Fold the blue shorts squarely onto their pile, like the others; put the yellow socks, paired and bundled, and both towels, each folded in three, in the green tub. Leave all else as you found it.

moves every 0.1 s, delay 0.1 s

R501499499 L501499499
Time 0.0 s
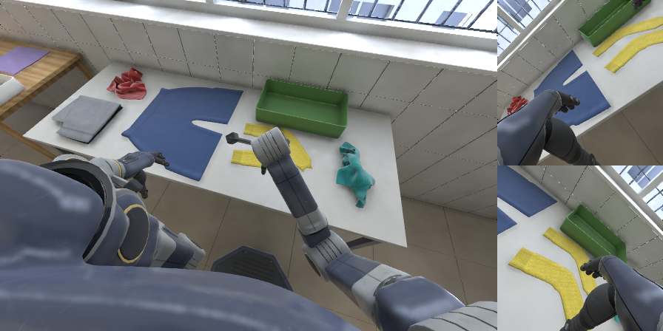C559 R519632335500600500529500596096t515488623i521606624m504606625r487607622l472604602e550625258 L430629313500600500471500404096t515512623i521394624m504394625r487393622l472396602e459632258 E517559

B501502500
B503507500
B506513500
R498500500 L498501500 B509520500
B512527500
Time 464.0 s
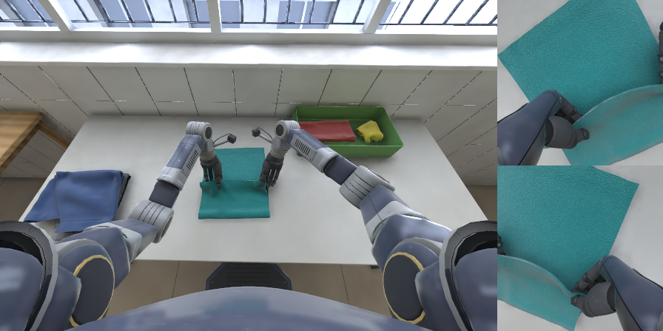C558 R515668330466545418503588547000t515537625i521549625m504549624r488547622l472549610e575606295 L473669329517560422504420440000t514463626i520447626m505451626r488453622l472451609e438622280 E500558

hold
Rm500493496 Lt505462482l500499500
R500498499t503524489i499490495m500499498r499506501l499505500 L500499499t503473488i500511495m499503496r499494500l499495501
Rt501503497i500507500m500511501r499512501l498514501 L500498498t501496496i501494499m499491498r500488501l499485501
R500498499t500488500i500518500m500518502r499521500l500520500 L500497498t500513499i501490499m499478501r499477502l500479500
R500498499t501485500i500517500m500517501r500516499 L500498499t500516499i500485499m501483500r500484500e497497504
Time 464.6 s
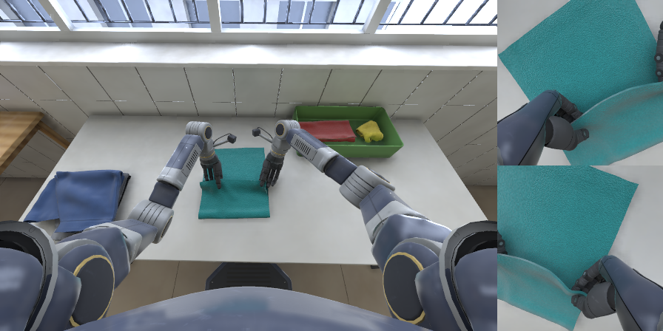C558 R516668331466545418503588547002t514538623i521554626m504555624r487556623l471558610e575606295 L473668329517560422504420440002t515461624i521443626m504445625r487444622l471441610e438622280 E500558

R500497500t501485501i500515499m500512500r501510499l501507499 L500498500t500516501i500486500m501488500r501491499l501491499
R500498504t500494500i500506500r501505500l501505499 L500498504t500506500i500493500m500497499r501497498l501496499
R500499509t500499500i500501500m500505501 L500499509t500501500l501498500
R500500515501499499500m500505501r500501500 L499499516i500501500
R500499519502498499500 L498499519t500499500
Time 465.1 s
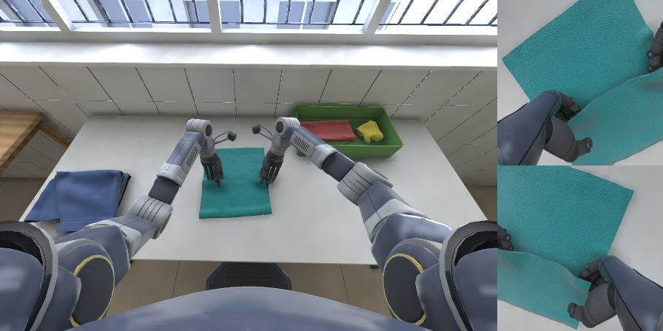C558 R516667334466545418503588547032t515523624i521570625m504569625r488570622l473572609e574605297 L473668332517560422504420440032t515477624i521429625m504430625r488430621l472427609e438620282 E500558

R500498521504497499500 L497497521503500501500
R500496520508496499500m500504501 L496496520506501501500
R500494519511495498500 L495494519509502501500
R500492519512494497500 L494492518510502502500
R499491517512493497500m500499500e499489508 L494491517511503502500
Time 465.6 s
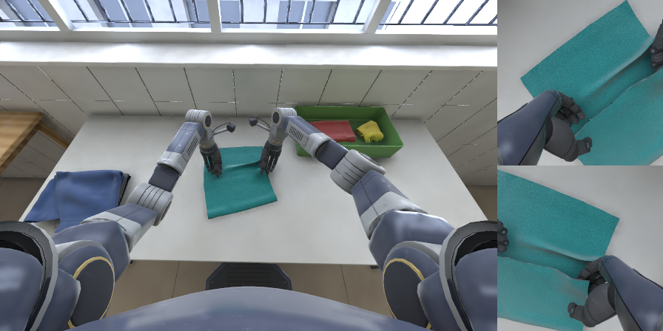C558 R516666345474557422502581559033t515523624i521570625m504573626r488570622l473572609e568599302 L471666343514567427504426432031t515476624i521430625m504430625r488430621l473427609e438615289 E500558

R499491516513493498500m500497499e503490506 L493492516511503501500
R499492514514495498500 L493493515512503501500
R499492513514496498500m500498500 L494493513513503501500
R499493512515496498500 L494493511513503501500
R499493512515496497500 L494493511513503502500
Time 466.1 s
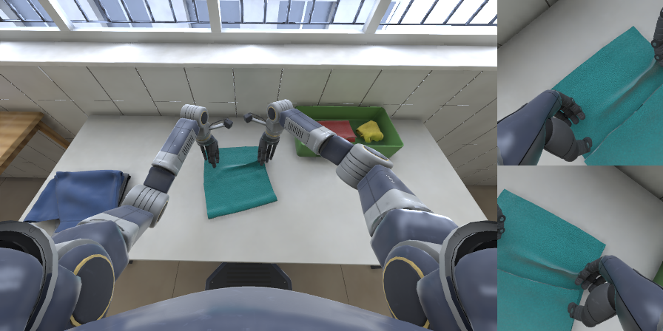C558 R516662355485576437498564577032t515523624i521570625m504570625r488570622l473572609e571596304 L467663353509582444501443418031t515476624i521430625m504430625r488430621l473427609e436616288 E500558

R498494510515495497500 L494494511513503502500
R499494510515495498500 L494494510513503501500
R499495509514496498500 L493494509514503501500
R498495507514496498500 L493494507513503501500
R498496504511497498500 L494495505510502501500
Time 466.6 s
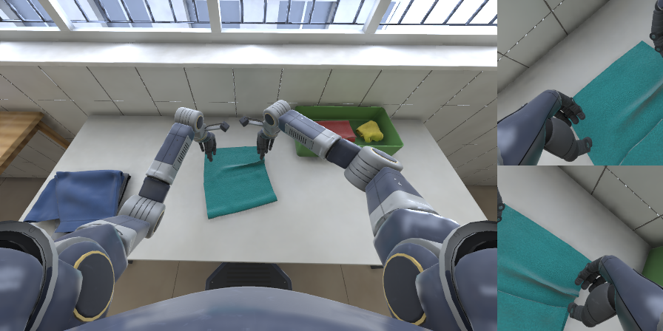C558 R515660362494591460493540591032t515523624i521570625m504570626r488570622l473572609e576596302 L463660360504594466498466406031t515476624i521430625m504430625r488430621l473427609e433619282 E500558

R499497502508498499500 L496497503507501501500
R499498501
R500499500501499500500 L500499499501500500500
hold
hold
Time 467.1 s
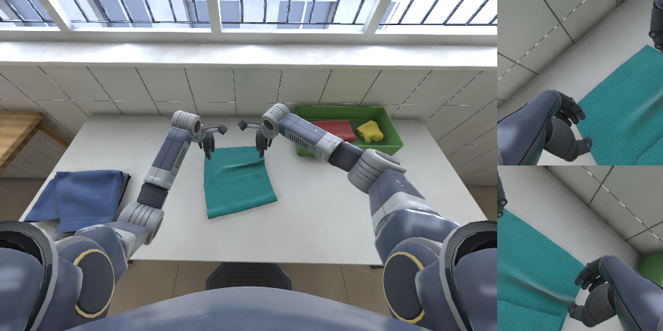C558 R515659364496595469490531595032t515523624i521570625m504570626r488570622l473572609e578597301 L462659362503597474496474403031t515476624i521430625m504430625r488430621l473427609e432621278 E500558

hold
hold
R501499498
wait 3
R499501503503499500500e500497502 L499501503503501500500
R499502509507498499500 L498502507506501501500
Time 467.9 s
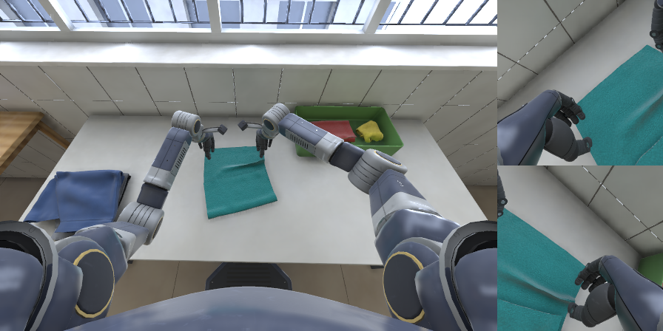C558 R515659364496595469490530595032t515523624i521570625m504570626r488570622l473572609e578597301 L462659362503597475496475403031t515476624i521430625m504430625r488430621l473427609e432621278 E500558

R499504514510498499500 L497505511508501501500
R498507516513497500500 L496508514510501500500
R498510515514495500500 L496510513512502500500
R498512513514495499500 L498511511512502501500
R499513509514496499500 L499512507511501501500e499505489
